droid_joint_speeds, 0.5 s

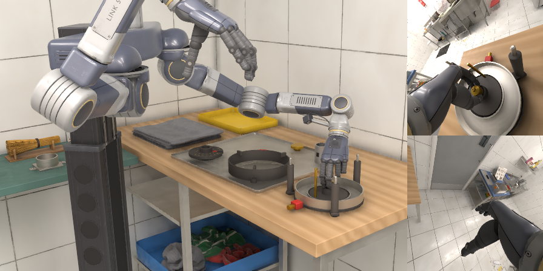R joints 86 104 -33 84 97 -110 9, 368 -429 490, 0 0 -100, 100 0 0, 96, tips 15 -12 123, 21 106 124, 4 106 125, -13 107 122, -28 104 102. L joints 29 64 -64 47 91 -87 -88, 562 160 55, 0 0 -100, 17 99 0, 21, tips 16 -28 124, 24 -64 125, 6 -65 125, -9 -41 57, -21 -41 52. Torso joints 597. Base. Camera 578 -1342 647, -25 93 -28, 97 25 -4

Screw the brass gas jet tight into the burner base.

[0.00, 0.00, 0.00, 0.00, 0.00, 0.00, 0.00, 0.00, 0.000, 0.000, 0.000, 0.000, 0.000, 0.000, 0.000, 0.000, 0.000, 0.000, 0.000, 0.000, 0.000, 0.000, 0.000, 0.54, -0.35, -0.22, 1.01, -0.78, 0.75, 1.92, 0.69, 0.000, 0.018, 0.003, 0.001, -0.011, 0.003, 0.000, -0.013, 0.002, 0.000, 0.000, 0.002, 0.000, 0.000, 0.000, 0.000, 0.000, 0.000, 0.000]
